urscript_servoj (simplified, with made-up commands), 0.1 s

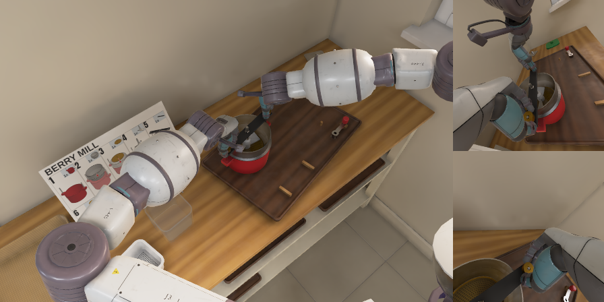R joints 116 18 -113 86 63 -75 104, 826 -2 178, 0 1 -100, 88 -47 -1, 22, tips 22 36 153, 34 78 154, 9 79 155. L joints 114 54 -110 106 77 -41 21, 720 181 177, 1 1 -100, -79 61 0, 22, tips 22 -37 153, 33 -79 155, 9 -80 154. Torso joints 525. Base. Camera 65 381 1146, 54 -17 -82, -32 -95 -2
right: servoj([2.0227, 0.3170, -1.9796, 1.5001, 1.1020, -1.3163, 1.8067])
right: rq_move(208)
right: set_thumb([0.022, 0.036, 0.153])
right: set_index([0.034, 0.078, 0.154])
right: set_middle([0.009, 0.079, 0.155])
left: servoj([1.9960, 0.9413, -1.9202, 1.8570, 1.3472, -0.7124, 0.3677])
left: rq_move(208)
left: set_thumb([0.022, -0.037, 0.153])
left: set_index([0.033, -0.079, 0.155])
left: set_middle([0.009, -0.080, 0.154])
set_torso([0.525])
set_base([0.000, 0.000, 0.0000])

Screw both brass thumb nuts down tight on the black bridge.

right: servoj([2.0018, 0.2557, -1.9639, 1.4208, 1.1554, -1.4657, 1.9708])
right: rq_move(240)
right: set_thumb([0.022, 0.042, 0.152])
right: set_index([0.034, 0.076, 0.154])
right: set_middle([0.009, 0.074, 0.153])
left: servoj([1.9581, 0.9348, -1.8787, 1.7743, 1.6548, -0.7027, -0.1122])
left: rq_move(240)
left: set_thumb([0.022, -0.044, 0.151])
left: set_index([0.033, -0.077, 0.154])
left: set_middle([0.009, -0.077, 0.153])
set_torso([0.526])
set_base([0.000, 0.000, 0.0001])
